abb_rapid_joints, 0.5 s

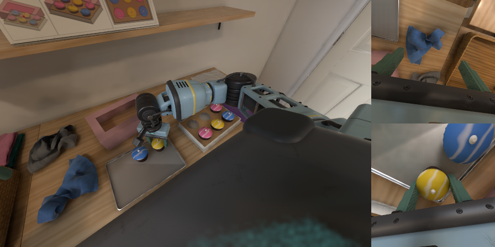R joints 95 31 -87 106 -103 88 -60, 444 -109 41, 0 1 -100, 71 71 1, 58. L joints 126 57 -87 114 105 -101 60, 422 270 256, 0 0 -100, -1 100 0, 110. Torso joints 460. Base. Head -35 50. Camera 143 -44 512, 53 -37 -77, -57 -82 0
T_ROB_R: MoveAbsJ [95.1,31.4,-87.3,106.3,-103.4,88.3,-60.1], vmax, fine, tool0;
T_ROB_R: g_MoveTo 57.9;
T_ROB_L: MoveAbsJ [126.1,56.7,-87.0,114.3,105.3,-101.0,59.9], vmax, fine, tool0;
T_ROB_L: g_MoveTo 110.0;
Set_torso [459.6];
Set_base [0.0,0.0,0.0];
Set_head [-35.0,50.0];

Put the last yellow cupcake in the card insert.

T_ROB_R: MoveAbsJ [98.5,31.6,-84.6,107.8,-99.2,92.0,-59.3], vmax, fine, tool0;
T_ROB_R: g_MoveTo 57.4;
Set_base [0.1,0.0,0.0];
